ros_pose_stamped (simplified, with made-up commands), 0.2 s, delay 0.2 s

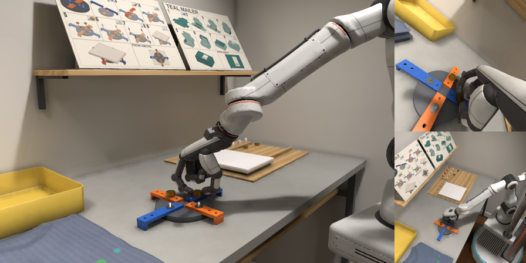R 436 422 25, 0 -1 -100, 97 22 -1, 3, tips 11 48 154, 37 83 157, 9 62 104, -14 59 94, -30 57 84. Base. Camera -263 913 358, 81 -56 -18, -57 -82 0
pose: {position: {x: 0.4365, y: 0.4224, z: 0.0245}, orientation: {x: 0.623, y: 0.782, z: -0.004, w: 0.001}}
gripper: {position: 0.0032}
thumb: {thumb_x: 0.0110, thumb_y: 0.0480, thumb_z: 0.1543}
index: {index_x: 0.0369, index_y: 0.0829, index_z: 0.1566}
middle: {middle_x: 0.0093, middle_y: 0.0622, middle_z: 0.1038}
ring: {ring_x: -0.0139, ring_y: 0.0585, ring_z: 0.0935}
little: {little_x: -0.0304, little_y: 0.0569, little_z: 0.0844}
base: {forward: 0.0000, left: 0.0000, turn_left: 0.000}

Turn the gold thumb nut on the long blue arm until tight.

pose: {position: {x: 0.4363, y: 0.4223, z: 0.0245}, orientation: {x: 0.623, y: 0.782, z: -0.004, w: 0.001}}
gripper: {position: 0.0152}
thumb: {thumb_x: 0.0202, thumb_y: 0.0395, thumb_z: 0.1544}
index: {index_x: 0.0286, index_y: 0.0903, index_z: 0.1567}
middle: {middle_x: 0.0093, middle_y: 0.0622, middle_z: 0.1034}
ring: {ring_x: -0.0139, ring_y: 0.0586, ring_z: 0.0932}
little: {little_x: -0.0301, little_y: 0.0569, little_z: 0.0844}
base: {forward: -0.0001, left: 0.0001, turn_left: 0.000}
